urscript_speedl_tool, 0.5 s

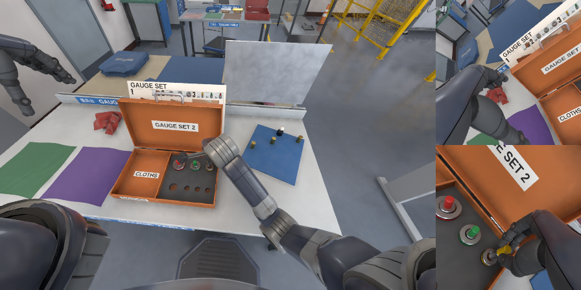R -34 512 328, -1 100 1, -24 -1 97, 6, tips 15 35 124, 24 56 125, 6 55 125, -10 43 56, -22 42 51. L -366 192 294, 0 100 0, -9 0 -100, 96, tips 15 12 123, 21 -106 124, 4 -106 125, -13 -107 122, -28 -104 102. Base. Head 5 52. Camera 606, 0 79 61, 100 0 0

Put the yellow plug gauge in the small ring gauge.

speedl(in_tool([-0.001, -0.002, 0.011, -0.04, 0.01, 0.00]), a=5) # right
rq_move(255) # right
set_thumb([0.000, 0.000, 0.000]) # right
set_index([0.000, 0.000, 0.000]) # right
set_middle([0.000, 0.000, 0.000]) # right
set_ring([0.000, 0.000, 0.000]) # right
set_little([0.000, 0.000, 0.000]) # right
speedl(in_tool([0.000, 0.000, 0.000, 0.00, 0.00, 0.00]), a=5) # left
rq_move(0) # left
set_thumb([0.000, 0.000, 0.000]) # left
set_index([0.000, 0.000, 0.000]) # left
set_middle([0.000, 0.000, 0.000]) # left
set_ring([0.000, 0.000, 0.000]) # left
set_little([0.000, 0.000, 0.000]) # left
set_base([0.000, 0.000, 0.000])
set_head([0.00, 0.00])
